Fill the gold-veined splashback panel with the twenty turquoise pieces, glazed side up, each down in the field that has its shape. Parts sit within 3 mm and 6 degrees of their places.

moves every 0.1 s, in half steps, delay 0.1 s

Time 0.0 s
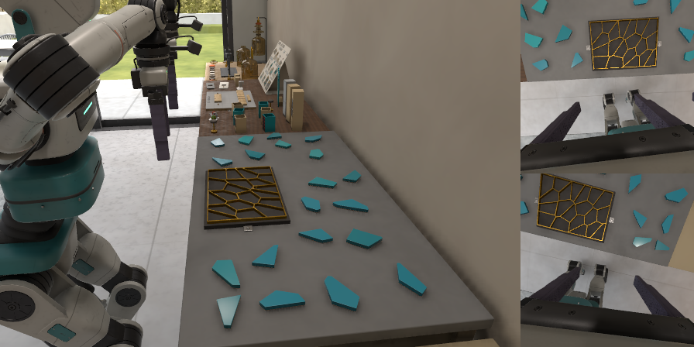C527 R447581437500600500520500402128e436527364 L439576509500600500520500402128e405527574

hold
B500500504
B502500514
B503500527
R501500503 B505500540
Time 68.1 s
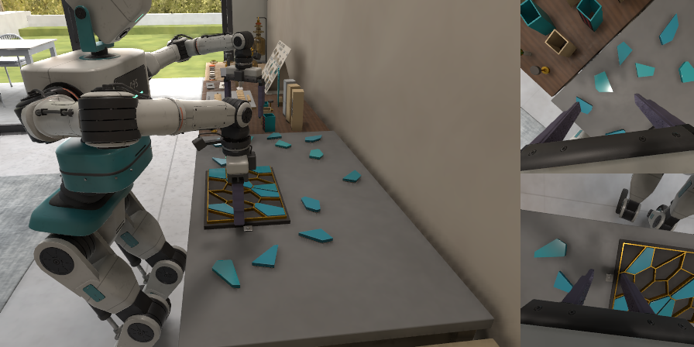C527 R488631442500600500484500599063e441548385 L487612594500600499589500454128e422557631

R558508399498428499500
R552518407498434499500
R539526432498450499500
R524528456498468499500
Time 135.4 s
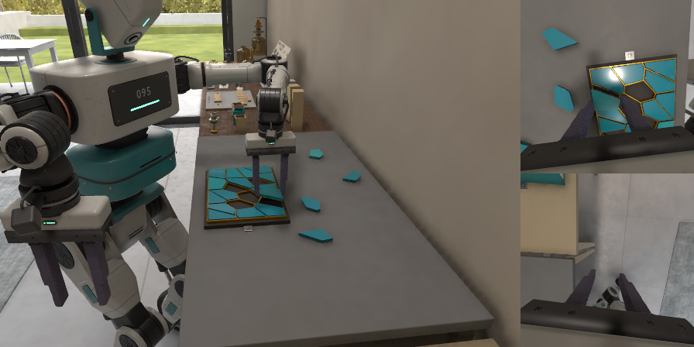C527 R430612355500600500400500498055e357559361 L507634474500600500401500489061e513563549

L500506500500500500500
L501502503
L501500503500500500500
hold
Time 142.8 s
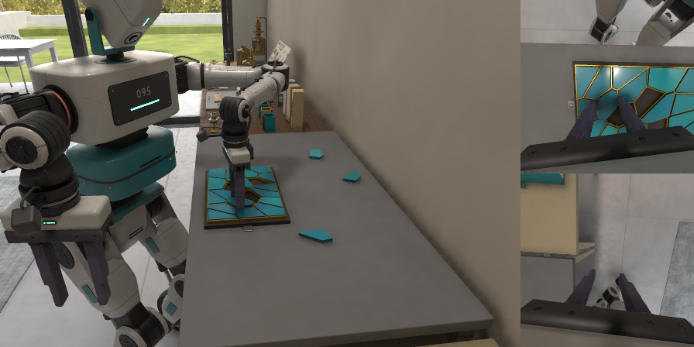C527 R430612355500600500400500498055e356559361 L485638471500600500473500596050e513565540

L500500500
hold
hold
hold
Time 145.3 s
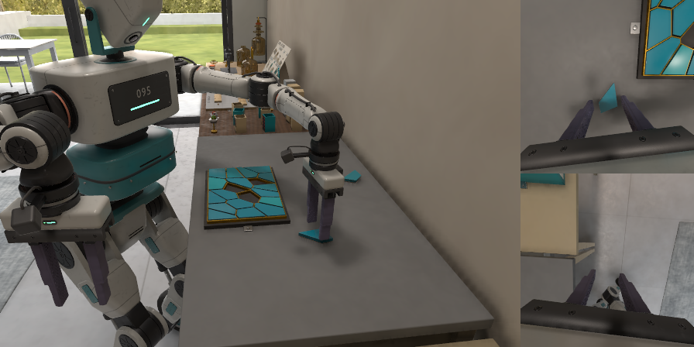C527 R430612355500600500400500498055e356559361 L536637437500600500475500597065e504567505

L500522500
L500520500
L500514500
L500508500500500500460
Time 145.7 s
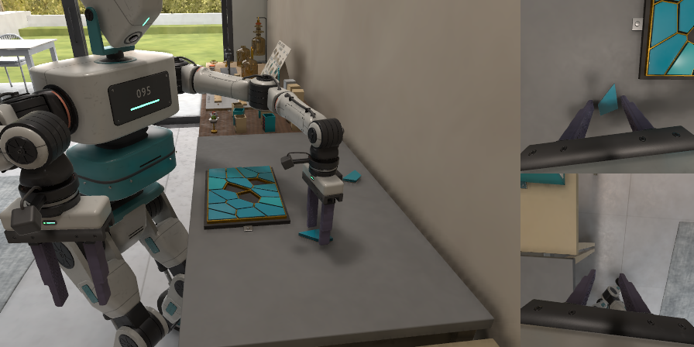C527 R430612355500600500400500498055e356559361 L536642437500600500474500597065e504569505

L500502500500500500460
L500500500500500500460
L500500500500500500460
L498500499500500500460
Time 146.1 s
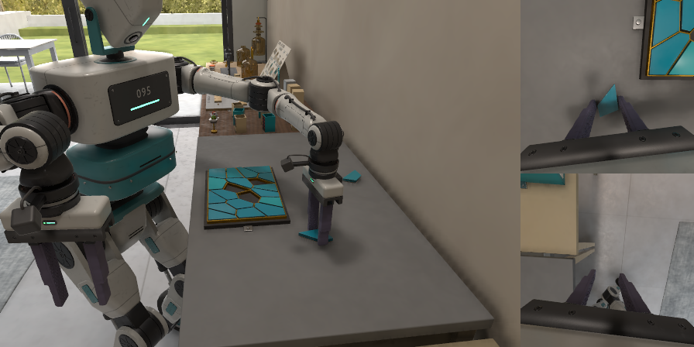C527 R430612355500600500400500498055e356559361 L536642437500600500474500597046e504570505

L498500499500500500490
L500498500500500500490
L500484500500500500490
L499466502500498500500e504478506
L495450509500486500500e510466516
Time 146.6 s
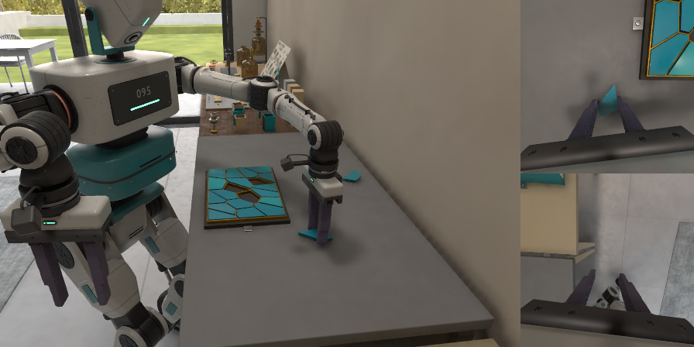C527 R430612355500600500400500498055e356559361 L536641437500600500474500597046e504569505

L489444521500472500500
L480458539500454500500
L474480552500436500500
L469494561501424503500
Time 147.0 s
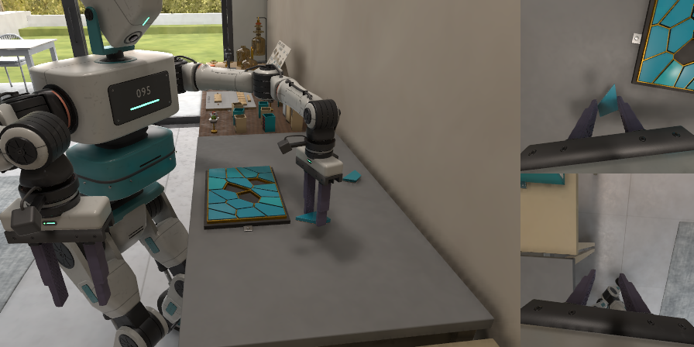C527 R430612355500600500400500498055e356558361 L533630441501600500454501589046e508563513

L466498563501418503500e518494574
L465500565501416503500e515494573
L465500565501416503500e510498568
L466502566501416503500e507500566
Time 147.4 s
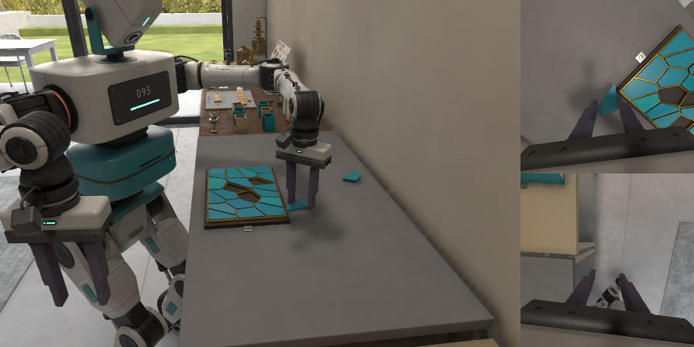C527 R430611355500600500400500498055e356558361 L525629457501600500408501539046e513561533

L466502566501416503500e503500564
L465500565502416501500e500498563
L465500565502414501500e496494565
L466500563499414502500
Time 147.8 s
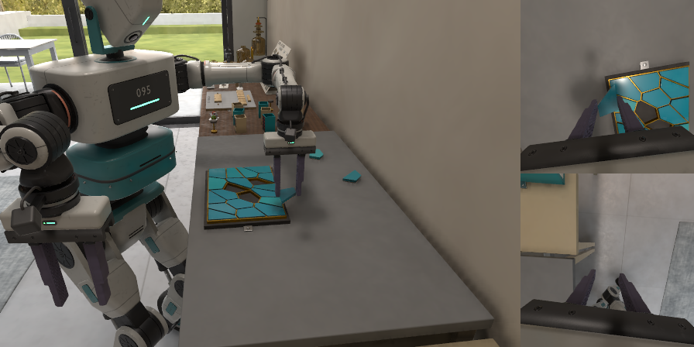C527 R430612355500600500400500498055e356558361 L519630470501600500401501484046e513561545

L467500564499416502500
L467500564501416503500
L466500563501416503500
L466500563502416501500
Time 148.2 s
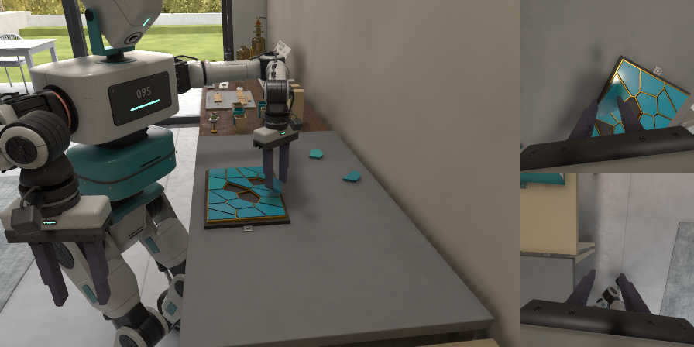C527 R430612355500600500400500498055e356559361 L510630486500600499437500422046e510561563

L466502563502418501500e479494559
L466502561501422503500
L471504557499428502500
L478516543502444501500
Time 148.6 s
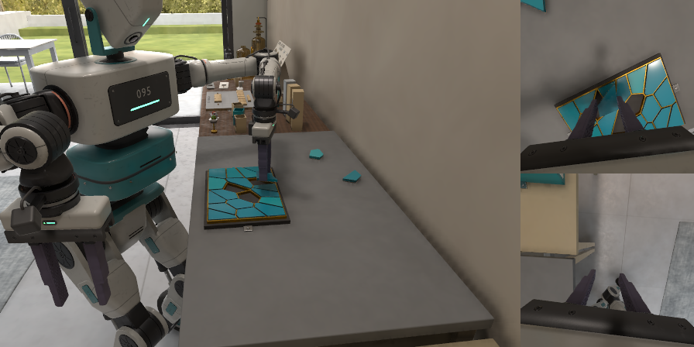C527 R430612355500600500400500498055e356559361 L503630500500600499493499400046e504561577

L485524526502464501500
L492522512500482500500
L498514504500494500500
L502506501
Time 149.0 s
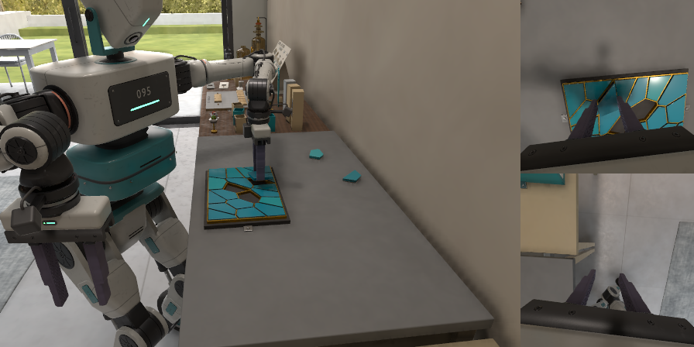C527 R430612355500600500400500498055e356559361 L500634505500600500517500402046e503563580

hold
hold
hold
L500502500
L500506500
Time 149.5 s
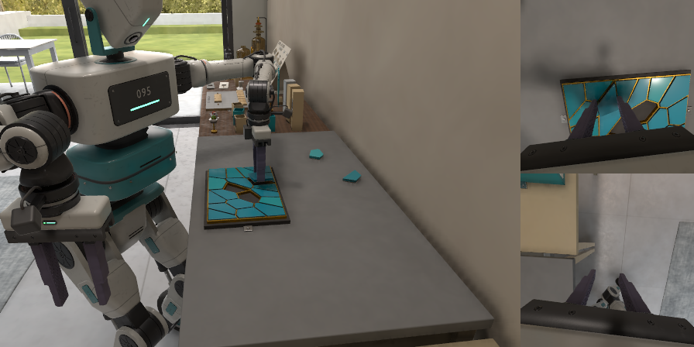C527 R430612355500600500400500498055e356559361 L500635505500600500517500402046e503563580

L500510500
L500510500
L500510500
L500508500500500500510
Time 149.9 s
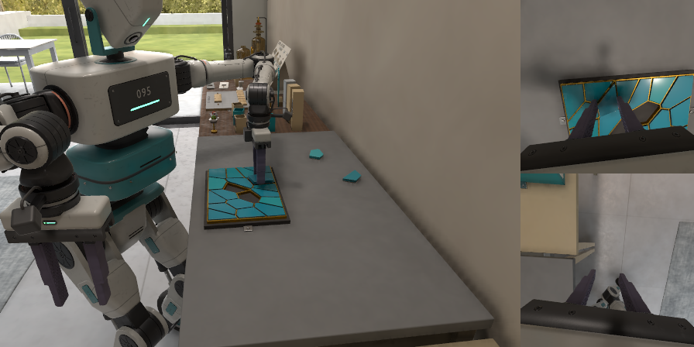C527 R430612355500600500400500498055e356559361 L500637505500600500517500402046e503564580

L500504500500500500508
L500502500
hold
hold
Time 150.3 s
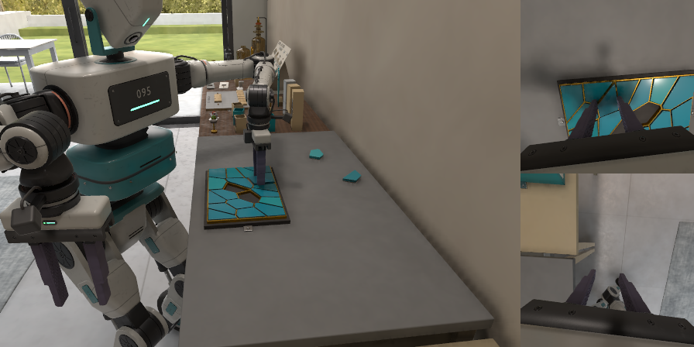C527 R430612355500600500400500498055e356559361 L500638505500600500517500402049e503564580

hold
hold
hold
L500486500
L502472501
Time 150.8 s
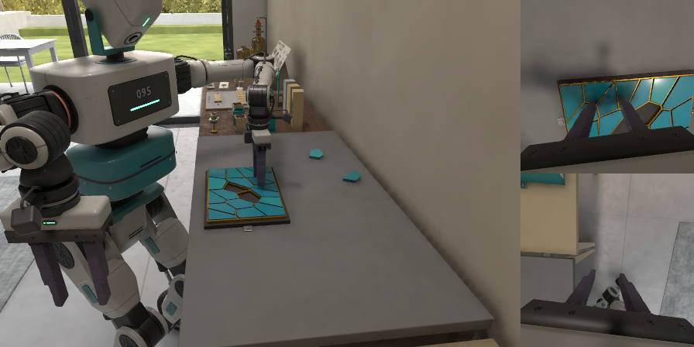C527 R430612355500600500400500498055e356559361 L500638505500600500517500402054e503564580

L513470514500492500500
L529474531500482500515
L551484555500470500500
L570494574500458500500
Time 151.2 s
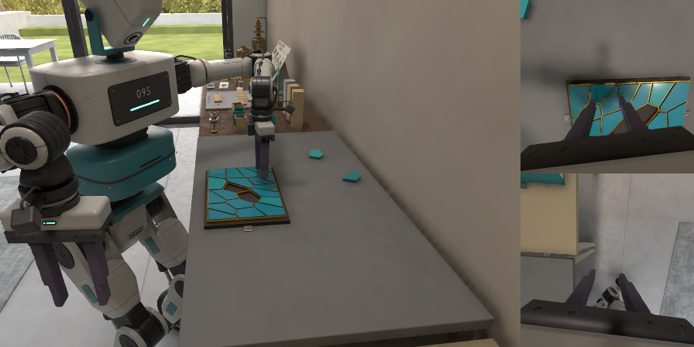C527 R430612355500600500400500498055e356559361 L503632508500600500524500403054e501563583

L583500587500450500500
L587502594500446500500e453500548
L589502595500446500500e461496536
L589500595501446498500
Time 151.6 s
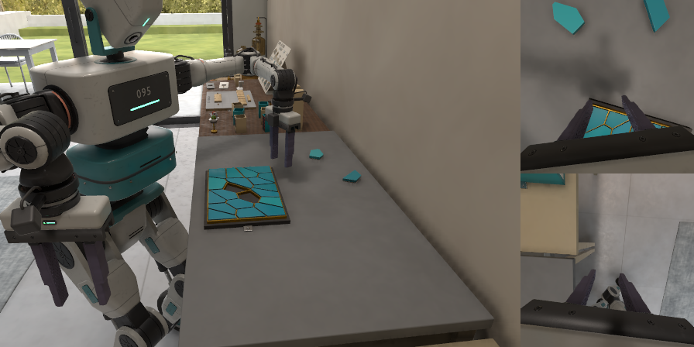C527 R430612355500600500400500498055e356559361 L521631527499600499557500418069e491563596

L589500595503446499500
L589502595503448499500
L587508589501450498500
L578516580501454498500
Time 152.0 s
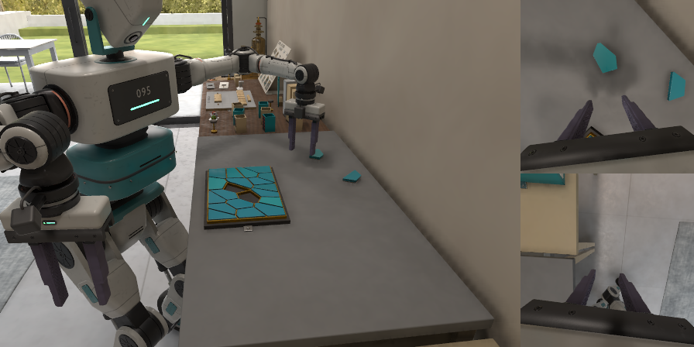C527 R430612355500600500400500498055e356558361 L543632550499600499588501452069e486564600

L559526561503464499500
L539528538504476497500
L520518517502490496500
hold
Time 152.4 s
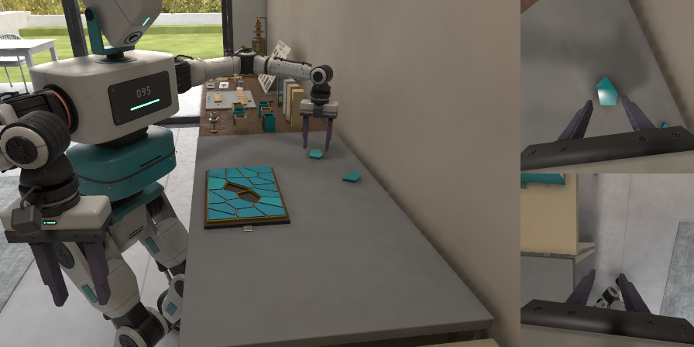C527 R430612355500600500400500498055e356558361 L554637563499600500597501475069e488564598

hold
hold
hold
hold
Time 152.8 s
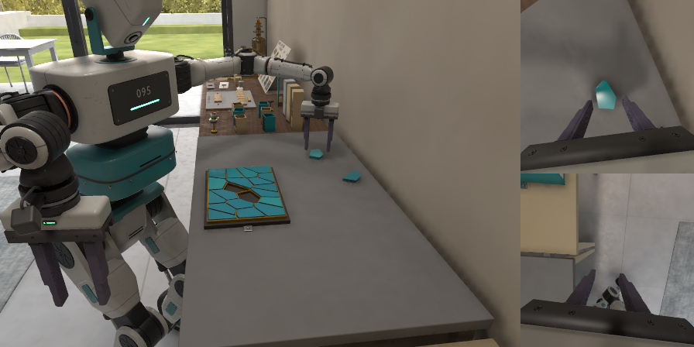C527 R430612355500600500400500498055e356558361 L554637563500600500597500475069e488564598

L500510500
L500518500
L499522502
L500520500
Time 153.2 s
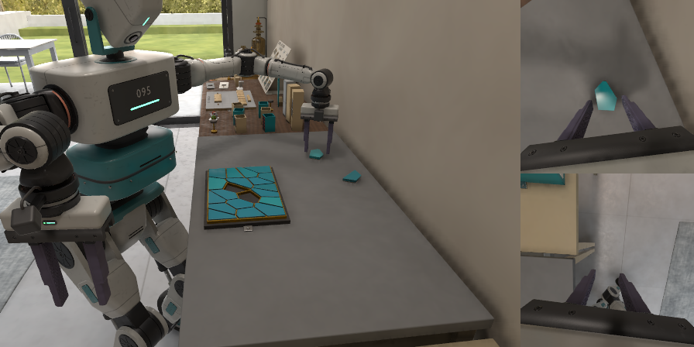C527 R430612355500600500400500498055e356558361 L554640563500600500597500475069e488565598

L500514500
L500508500500500500460
L500504500500500500460
L500500500500500500460
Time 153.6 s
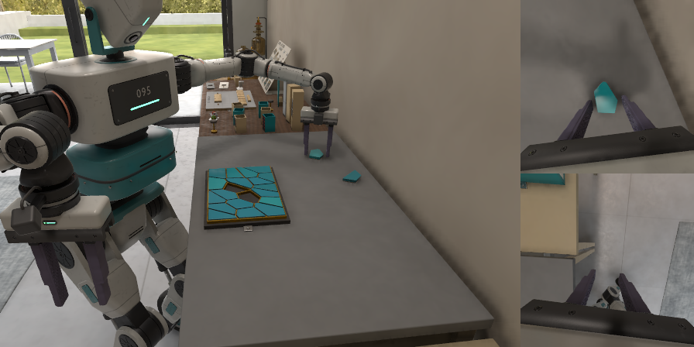C527 R430612355500600500400500498055e356558361 L554642563500600500597500475069e488565598

hold
L501500498500500500460
L501500498500500500490
L500496500500500500490
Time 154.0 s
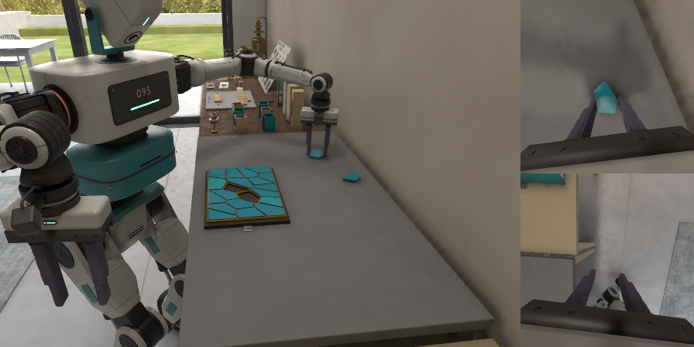C527 R430612355500600500400500498055e356558361 L554642563500600500597500475049e489565598

L500484500500500500490
L497468496
L488450485500510500500
L475442469500526500500
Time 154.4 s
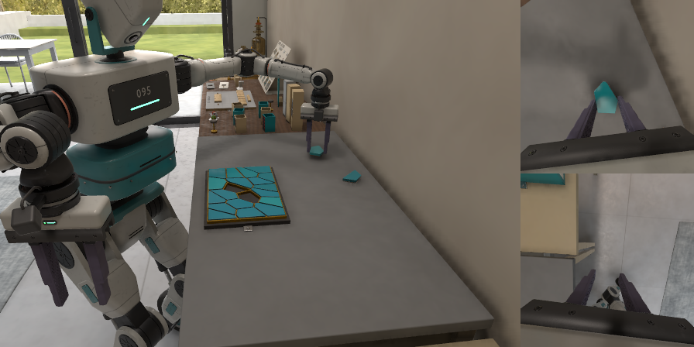C527 R430612355500600500400500498055e356558361 L553636561500600500596500472049e488564599

L456456446500546500500
Re499500502 L440480424501562503500e499490502
L431494411501572503500
L425498406499576502500
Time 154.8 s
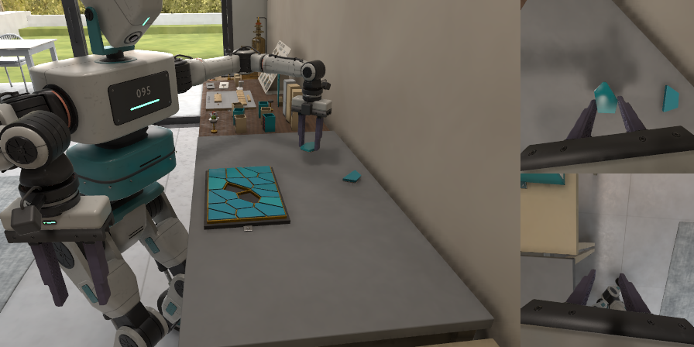C527 R430612355500600500400500498055e356558361 L543630548501600501579500439049e487563599

L423502405499578502500
L424502403499578502500
L422500402499578502500
L421500404499578502500e538492456
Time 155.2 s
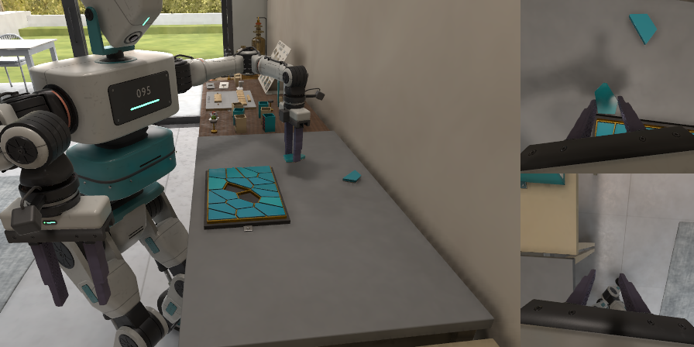C527 R430612355500600500400500498055e356558361 L524630524501600501523500403049e493563593

L423500405499578502500e543492446
L426500404499578502500e548494432
L426500404499578502500e548492423
L425500406499578502500
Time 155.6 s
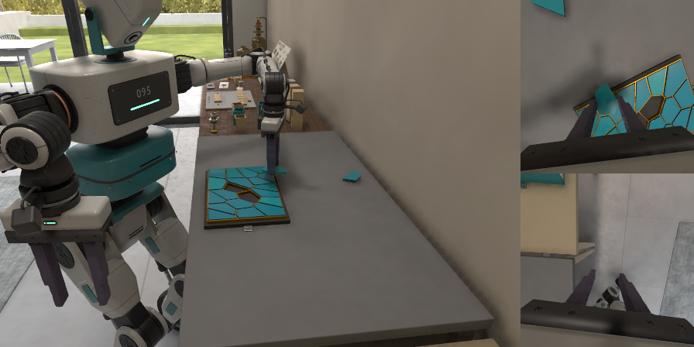C527 R430612355500600500400500498055e356558361 L507630503500600500463501407049e504561578

L427500409499574502500
L433504416499566502500
L449516438497550501500
L469524460497532501500
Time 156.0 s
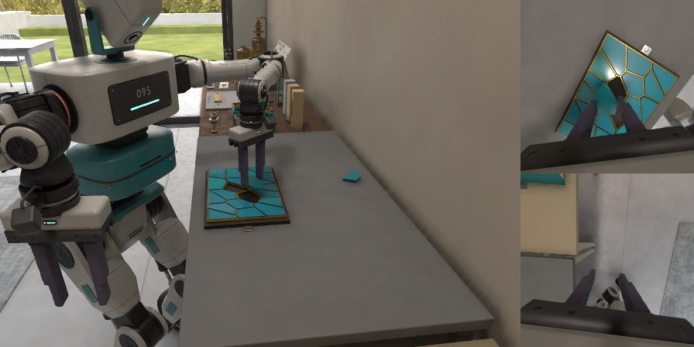C527 R430612355500600500400500498055e356558361 L492631485500600501423500437049e511562558

L487522482497516501500
L496514494500504500500
hold
hold
